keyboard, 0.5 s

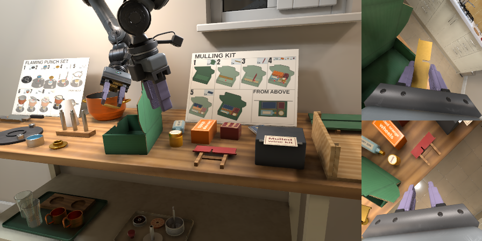R -59 157 648, 20 97 12, 60 -3 -80, 34. L -234 186 837, -4 60 -80, -88 -39 -25, 39. Base. Camera 336, -2 30 95, 100 6 0

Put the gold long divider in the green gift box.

R> a50 r38 s4 i2 q29 j1 x4 L> a46 r42 s6 k13 q20 j18 x5
